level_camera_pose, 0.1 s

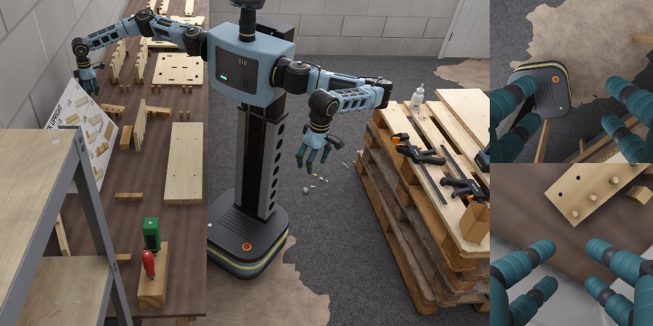R -669 986 1634, 0 100 0, 64 0 -77, 24, tips 18 -20 131, 19 20 131, -19 20 131, -19 -20 131. L 254 824 991, 0 100 0, -68 0 -73, 54, tips 19 35 131, 19 -35 131, -19 -35 131, -19 35 131. Base. Camera 1105, 3 65 76, 100 -5 0
R333747658500600500564500423024t500500500i500500500m500500500r500500500 L563706498500600500432500427054t500500500i500500500m500500500r500500500 B500500500

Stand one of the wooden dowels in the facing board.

R333757658499600500564500423024 L563706498500600500432500427055m500499500
